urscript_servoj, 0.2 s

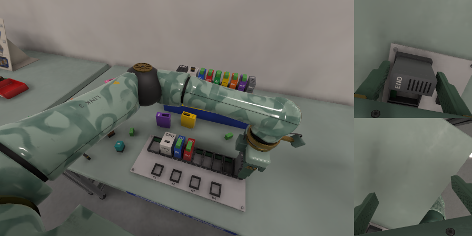R joints 125 73 -97 92 150 -137 116, 452 -469 251, 0 0 -100, -70 -71 0, 110. L joints 94 -2 -95 86 118 -102 33, 424 -85 59, 0 0 -100, -100 -6 0, 67. Torso joints 294. Base. Head 22 47. Camera 158 30 480, 64 26 -73, 37 -93 0
servoj([2.1730, 1.2811, -1.6913, 1.6026, 2.6134, -2.3856, 2.0180]) # right
rq_move(0) # right
servoj([1.6448, -0.0347, -1.6544, 1.4970, 2.0517, -1.7860, 0.5786]) # left
rq_move(99) # left
set_torso([0.294])
set_base([0.000, 0.000, 0.0000])
set_head([0.3813, 0.8126])

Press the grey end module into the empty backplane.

servoj([2.1712, 1.2805, -1.6911, 1.6020, 2.6117, -2.3838, 2.0166]) # right
servoj([1.6458, -0.0336, -1.6536, 1.4974, 2.0530, -1.7865, 0.5783]) # left
rq_move(87) # left
